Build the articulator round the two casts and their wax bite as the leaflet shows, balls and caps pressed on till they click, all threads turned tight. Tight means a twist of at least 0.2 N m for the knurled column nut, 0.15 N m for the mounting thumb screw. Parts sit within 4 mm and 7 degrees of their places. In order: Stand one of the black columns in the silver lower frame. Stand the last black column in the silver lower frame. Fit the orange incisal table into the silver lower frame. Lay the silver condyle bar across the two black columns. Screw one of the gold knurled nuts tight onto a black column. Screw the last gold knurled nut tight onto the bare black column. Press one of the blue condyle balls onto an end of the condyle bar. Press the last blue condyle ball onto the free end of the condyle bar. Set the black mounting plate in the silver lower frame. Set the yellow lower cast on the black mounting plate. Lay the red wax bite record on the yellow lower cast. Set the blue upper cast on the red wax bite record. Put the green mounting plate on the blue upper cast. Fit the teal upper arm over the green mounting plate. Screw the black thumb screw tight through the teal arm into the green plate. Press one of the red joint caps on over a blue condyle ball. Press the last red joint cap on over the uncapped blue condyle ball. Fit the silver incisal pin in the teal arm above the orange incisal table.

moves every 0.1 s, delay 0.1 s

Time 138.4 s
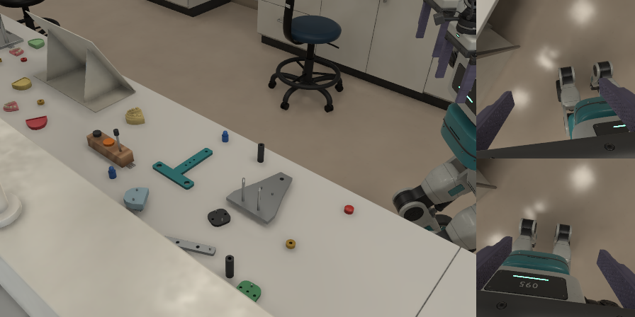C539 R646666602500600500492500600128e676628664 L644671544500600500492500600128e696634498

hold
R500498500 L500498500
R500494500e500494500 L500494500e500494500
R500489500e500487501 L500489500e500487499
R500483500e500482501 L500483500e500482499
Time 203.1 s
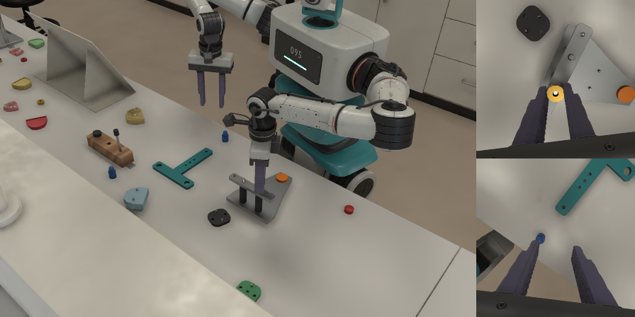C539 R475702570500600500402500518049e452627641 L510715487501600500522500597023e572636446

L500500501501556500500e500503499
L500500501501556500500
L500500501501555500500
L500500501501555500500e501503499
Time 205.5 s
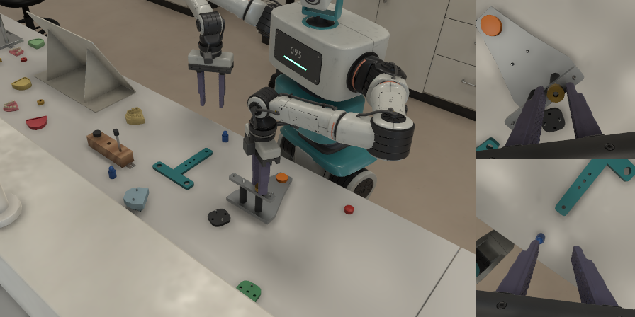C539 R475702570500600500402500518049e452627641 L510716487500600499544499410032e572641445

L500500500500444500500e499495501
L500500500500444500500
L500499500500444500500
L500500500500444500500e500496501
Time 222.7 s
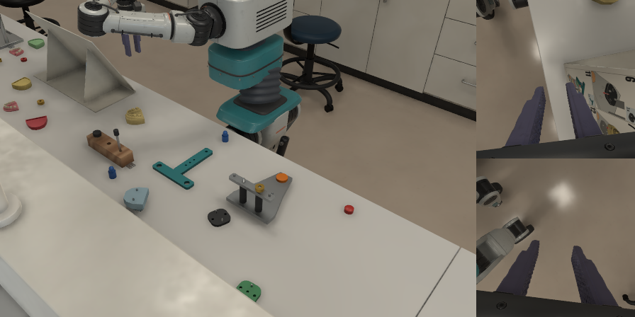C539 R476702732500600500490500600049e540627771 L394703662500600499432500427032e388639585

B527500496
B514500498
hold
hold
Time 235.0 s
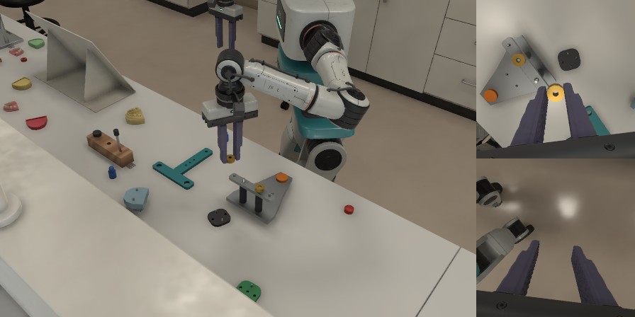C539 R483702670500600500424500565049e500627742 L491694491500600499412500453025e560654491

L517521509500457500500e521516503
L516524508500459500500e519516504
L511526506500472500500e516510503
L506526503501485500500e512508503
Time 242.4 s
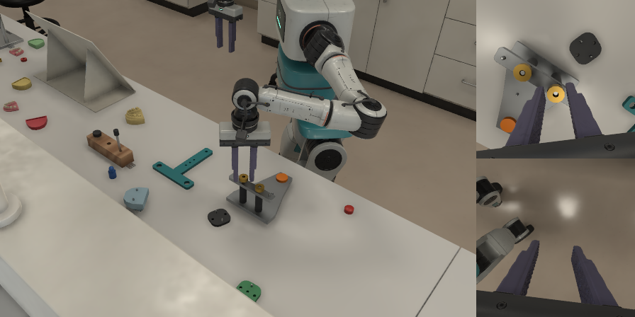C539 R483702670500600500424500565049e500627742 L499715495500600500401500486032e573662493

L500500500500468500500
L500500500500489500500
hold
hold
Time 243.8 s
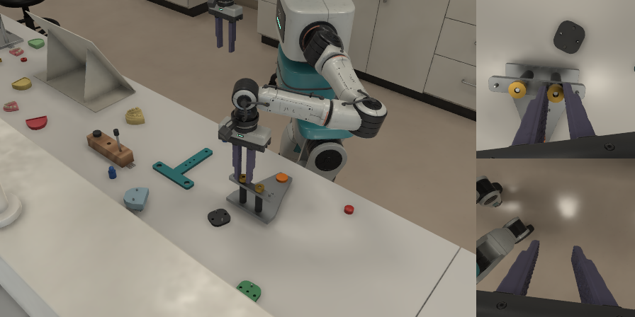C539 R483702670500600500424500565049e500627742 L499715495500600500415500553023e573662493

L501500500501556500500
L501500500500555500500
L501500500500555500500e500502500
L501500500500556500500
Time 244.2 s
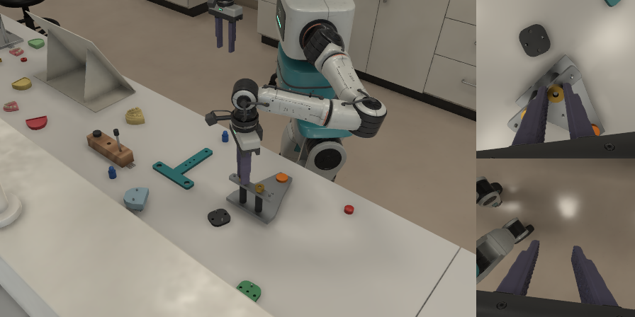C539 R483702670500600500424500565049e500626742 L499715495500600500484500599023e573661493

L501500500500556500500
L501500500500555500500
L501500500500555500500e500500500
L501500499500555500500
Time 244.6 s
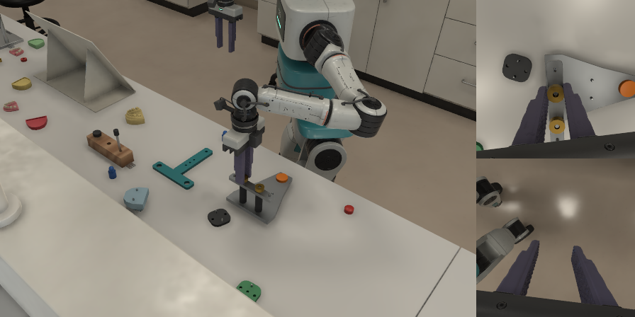C539 R483702670500600500424500565049e500627742 L499715496500600500564500577023e573661493

L501500499500556500500
L501500499500556500500e499501500
L501500499500555500500
L501500499500555500500
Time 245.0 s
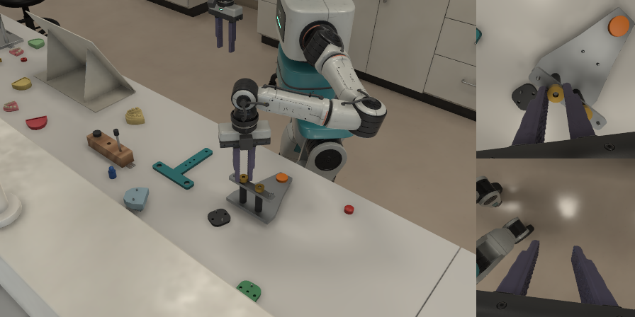C539 R483702670500600500424500565049e500627742 L499715496500600500600500503023e573661493

L501500499500555500500e500500500
L500500499500555500500
L500500499500556500500
L500500499500556500500e501503501
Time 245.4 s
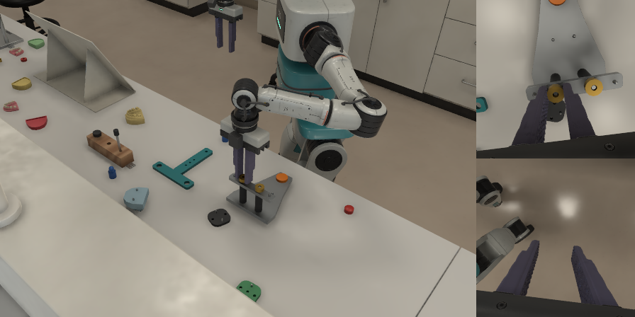C539 R483702670500600500424500565049e500627742 L499715496500600500568499427023e573661493

L500500499500551500510
L500500499500532500509
hold
hold
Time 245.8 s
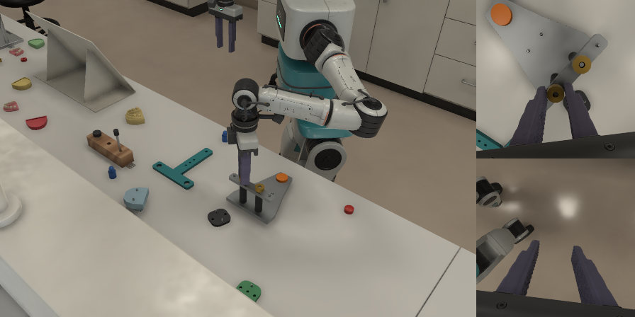C539 R483702670500600500424500565049e500626742 L500715495500600499514499401033e573662493

L500500501500496500500
L500500501500477500500
L500500500500456500500
L500500500500446500500e499502500
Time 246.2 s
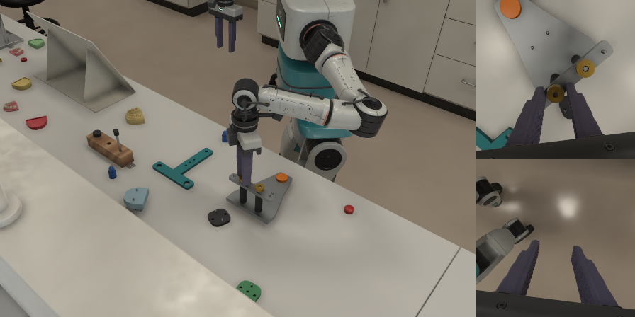C539 R483702670500600500424500565049e500626742 L500715495500600499538499408032e573661493

L500500500500445500500
L499500500500445500500
L500500500500445500500
L500500500500445500500e499501500
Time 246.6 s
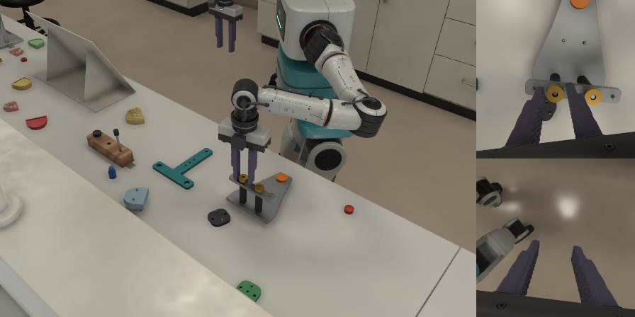C539 R483702670500600500424500565049e500626742 L499715495501600500594499467032e573661493

L500500500500445500500
L500500500500445500500
L500500500500445500500e499501500
L500500500500445500500
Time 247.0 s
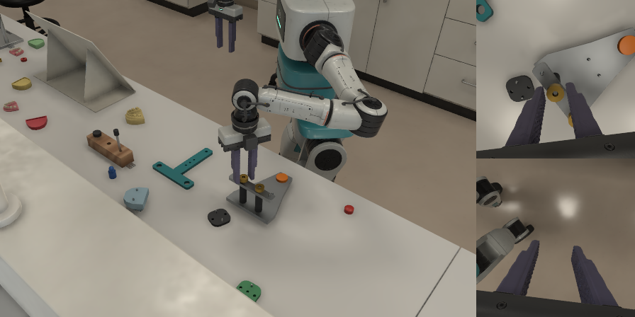C539 R483702670500600500424500565049e500627742 L499715495500600500592500539032e573661493

L500500500500445500500
L500500500500445500500e498501500
L500500500500445500500
L500500500500445500500
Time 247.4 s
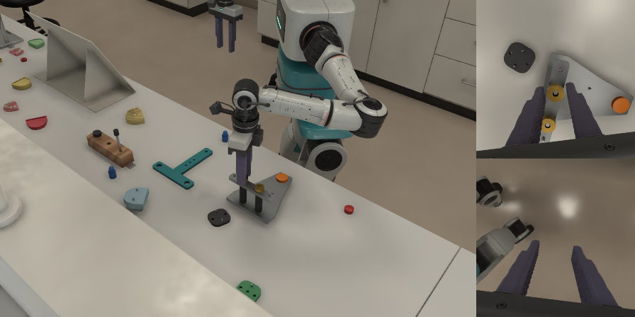C539 R483702670500600500424500565049e500627742 L499715495500600500532500595032e573662493

L500500500500445500500e498500500
L500500500501445500500
L500500499501445500500e499503501
L500500499500445500500
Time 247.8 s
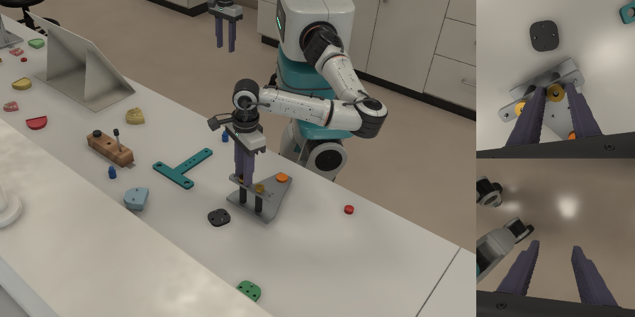C539 R483702670500600500424500565049e500627742 L500715495500600500441500581032e574662493

L500500500500445500500
L501501501500445500500
L500500500500445500500e500503500
L500500500500445500500
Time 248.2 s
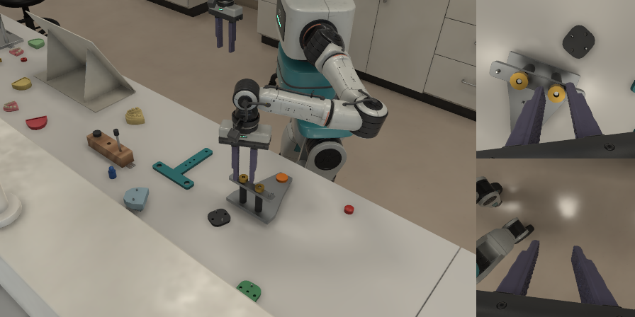C539 R483702670500600500424500565049e500626742 L500715495499600500400500510032e574662493

L500499500500444500500
L500499501500445500500e499501500
L500500500500449500468
L500501500500468500500
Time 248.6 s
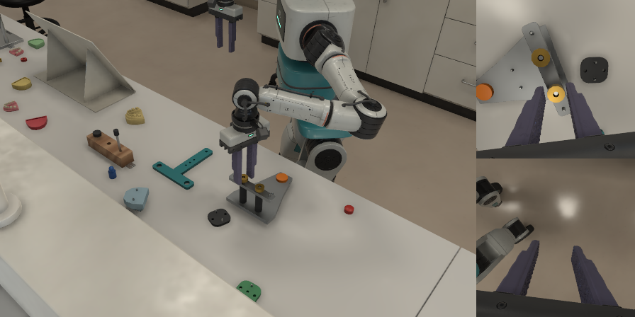C539 R483702670500600500424500565049e500627742 L499715495500600499426499433032e573662493

L500500500
hold
hold
hold
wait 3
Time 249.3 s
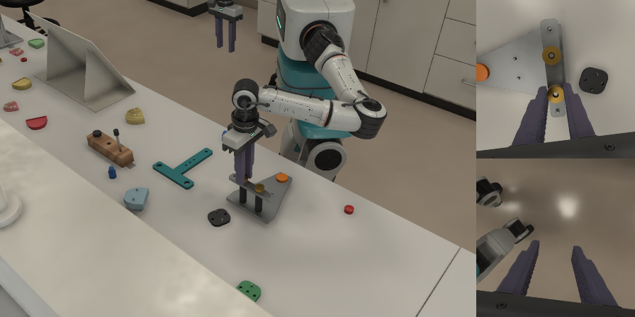C539 R483702670500600500424500565049e500627742 L500715495500600499440500420023e573662493

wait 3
L499499500500523500500
L499499500500546500500
L499499500501554500500e500502500
L500499500501555500500
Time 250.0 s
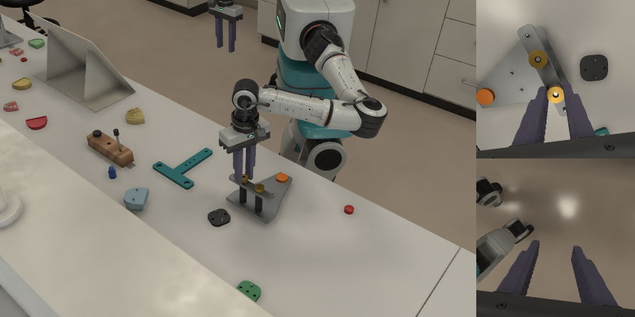C539 R483702670500600500424500565049e500627742 L499715495500600499411500454023e573662493

L500499500500555500500
L500499500500555500500
L500499500500556500500e500502500
L500499500500556500500
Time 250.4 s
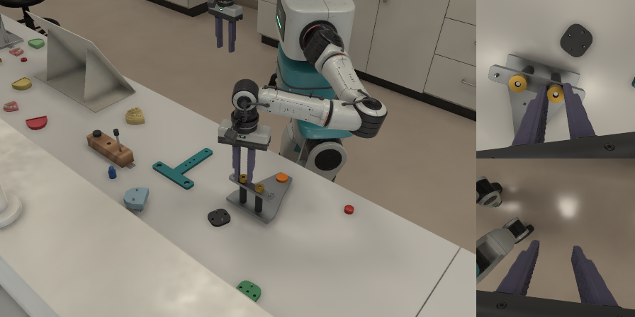C539 R483702670500600500424500565049e500627742 L499715495500600500407500536023e573661493

L500499500500555500500
L501499500500555500500
L501499500500555500500e499501500
L501499500500555500500
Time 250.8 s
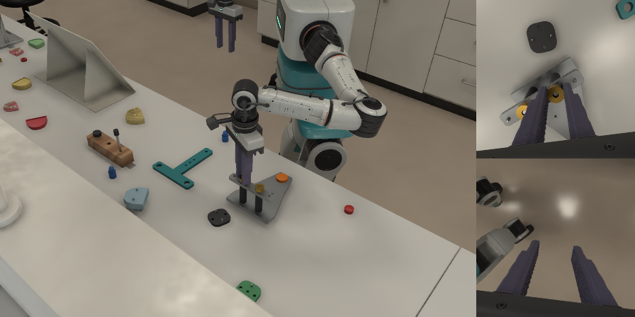C539 R483702670500600500424500565049e500627742 L499715495500600500466500594023e573661493

L501499500500555500500
L501499500500555500500e498500500
L501499500500555500500
L501499500500555500500
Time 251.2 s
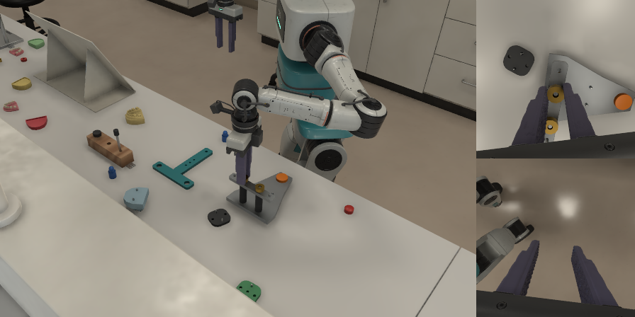C539 R483702670500600500424500565049e500627742 L499715496500600500547500588023e573662493

L501499499500555500500e498499500
L500499499500555499500
L500499499500555500500
L501499500500555500500e499501500
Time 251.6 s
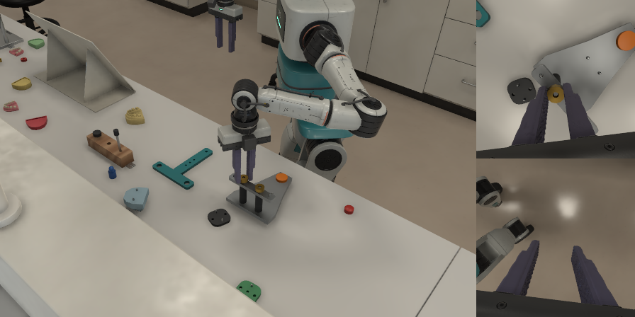C539 R483702670500600500424500565049e500627742 L499716496500600500597500523023e573661493

L501499499500555500500
L501499499500555500500
L500499499500555500500e499500500
L500499500500555500500
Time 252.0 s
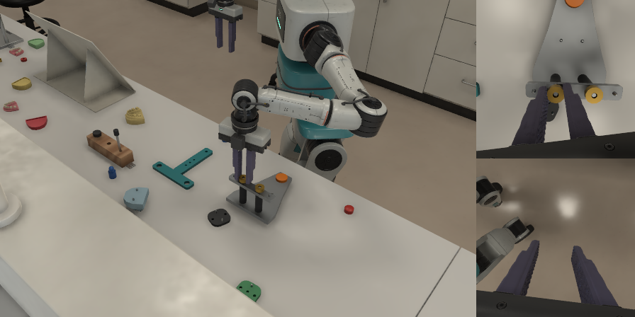C539 R483702670500600500424500565049e500627742 L499716495501600500582500443023e573661493

L500499500500555501500
L500499500500552501510e501503501
L500499500500532500509
L500499500500511500500
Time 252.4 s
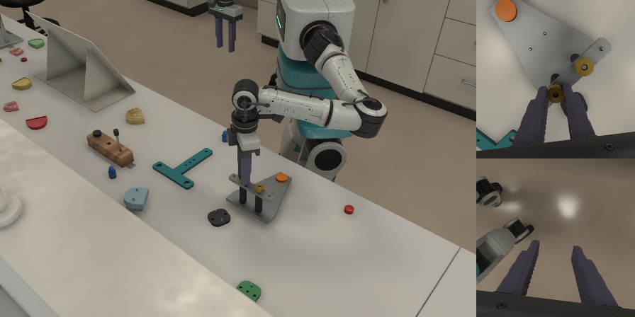C539 R483702670500600500424500565049e500627742 L500716495500600500518500402023e573662493

hold
hold
hold
L500500500500496500500
L500500500500476500500
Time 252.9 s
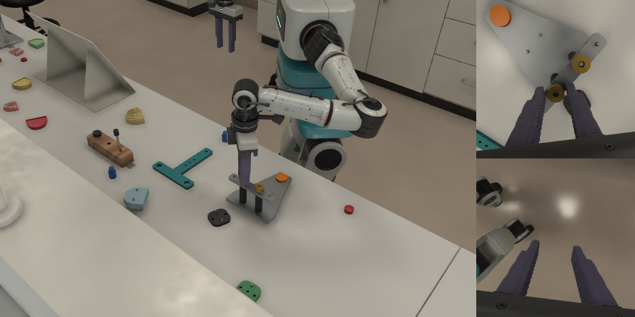C539 R483702670500600500424500565049e500626742 L499715495500600500514499401032e573662493

L500500501500456500500
L500500500500447500500
L500500500500445500500e499502500
L500500500500445500500
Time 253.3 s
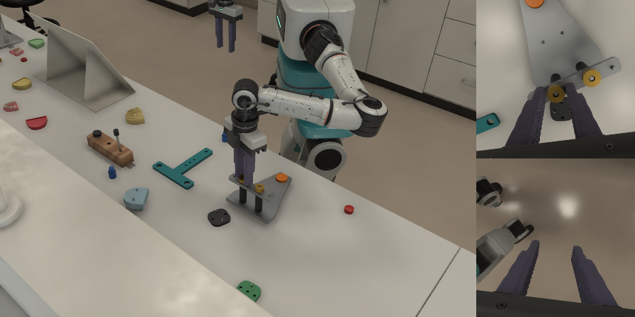C539 R483702670500600500424500565049e500626742 L500715495500600500565500424032e573661493

L500500500500445500500
L499500500500445500500e499501500
L499500500500445500500
L500500500500445500500
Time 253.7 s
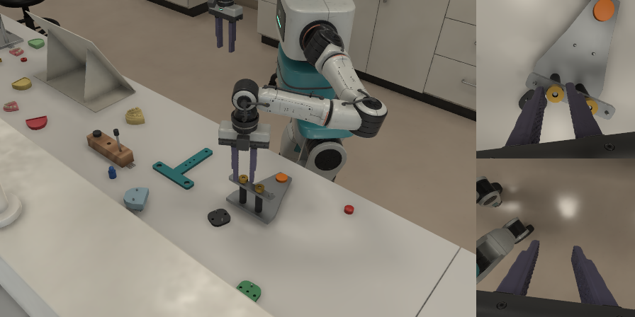C539 R483702670500600500424500565049e500627742 L499715495500600500600500498032e573662493

L501500500500445500500e501500500
L500499500500445500500
L500500500500445500500e498501500
L500500500500445500500
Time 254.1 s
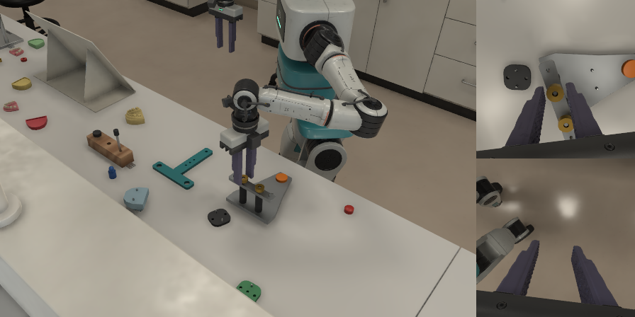C539 R483702670500600500424500565049e500627742 L499715495500600500568500573032e573661493

L500500500501445500500
L500500500501445500500e498501500
L500500500500445499500
L500500500500445500500
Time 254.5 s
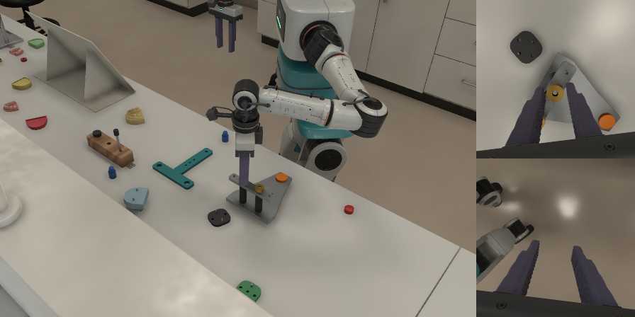C539 R483702670500600500424500565049e500627742 L499715495500600500490500600032e573662493

L500500500500445500500e500503501
L500500500500445500500
L499500500500445500500
L501501500500445500500
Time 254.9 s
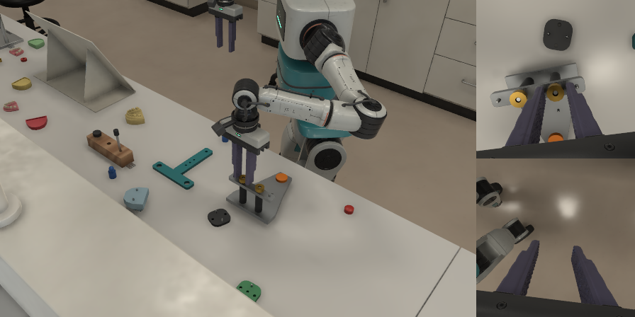C539 R483702670500600500424500565049e500626742 L499715495500600500419500559032e573662493

L500500500500444500500e501504500
L500500500500444500500
L500500500500445500500
L500500500500445500500
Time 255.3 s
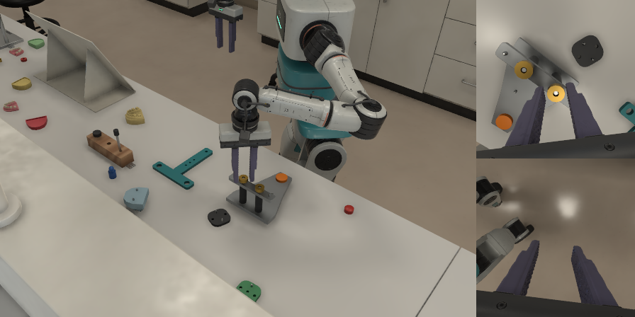C539 R483702670500600500424500565049e500627742 L499715495500600499403500477032e573663493

L500500500500449500468e500502500
L500500500500469500500
L500500500500489500500
hold
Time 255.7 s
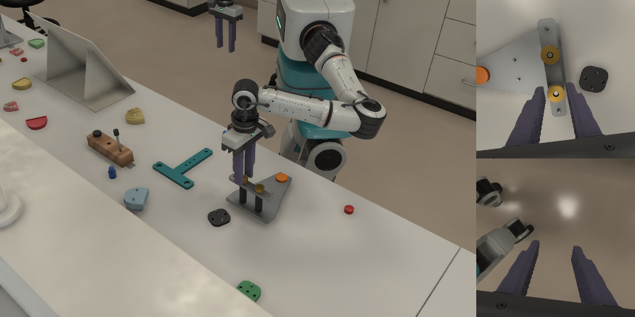C539 R483702670500600500424500565049e500627742 L499715495500600499439500421031e573663493

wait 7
L501500501
hold
hold
L501500501500524500500
L501500501500547500500
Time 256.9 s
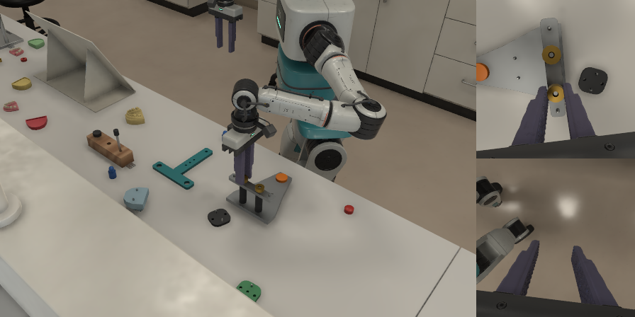C539 R483702670500600500424500565049e500627742 L499715495500600499440500420023e573663493

L501500501501555500500e500500500
L501500501501556500500
L501500501500556500500
L501500501500556500500e500502501
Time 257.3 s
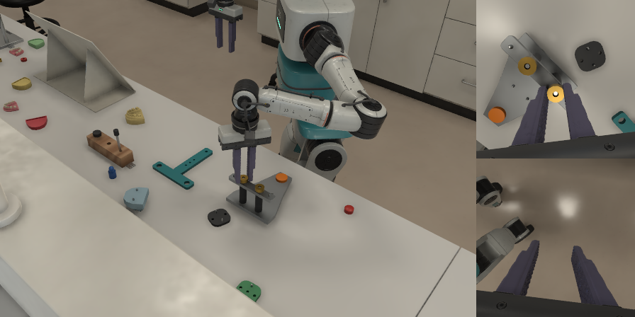C539 R483702670500600500424500565049e500627742 L499715495500600500404500474023e573662493

L501500501500556500500
L501500501500556500500
L501500501500556500500e501501500
L501500501500556499500
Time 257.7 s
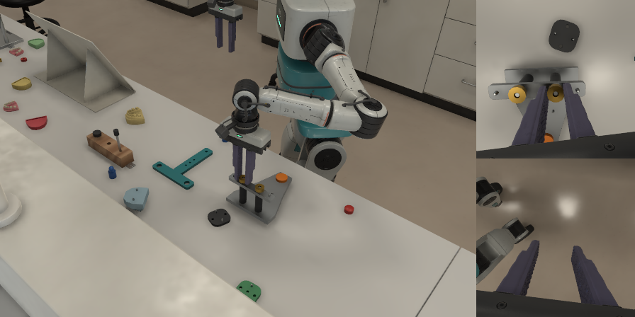C539 R483702670500600500424500565049e500626742 L499716495499600500423500563023e574662493

L501500501500556499500
L501500501500556500500e500500500
L501500501500556500500
L501500501500556500500
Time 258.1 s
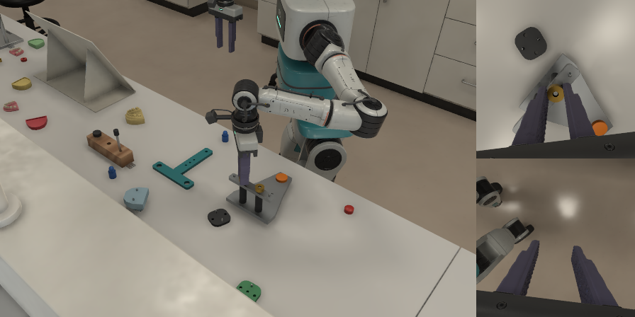C539 R483702670500600500424500565049e500626742 L499716495500600500496500600023e573662493

L501500501500556500500e499501500
L501500501500556500500
L501500501500555500500
L501500501500555500500e499500500
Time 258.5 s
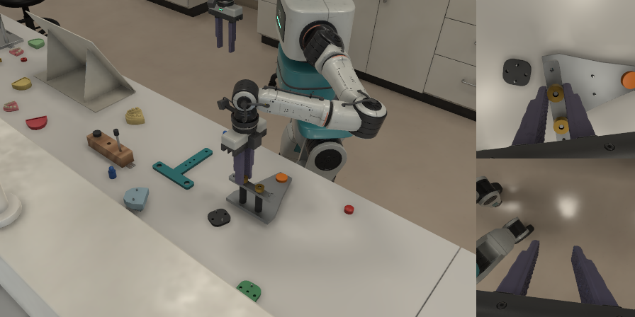C539 R483702670500600500424500565049e500627742 L499716495500600500572500569023e573662493

L501500501500556500500
L501500500500556500500
L501500500500556500500e500500500
L501500500500556500500
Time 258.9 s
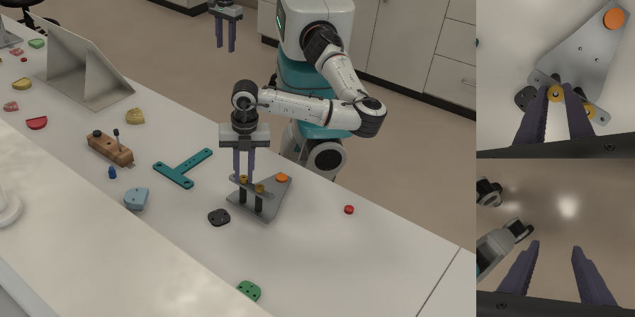C539 R483702670500600500424500565049e500627742 L499716495500600500600500492023e573661493

L501500500500556500500
L501500500500556500500e501501500
L501501500500556500500
L501500500500552500510
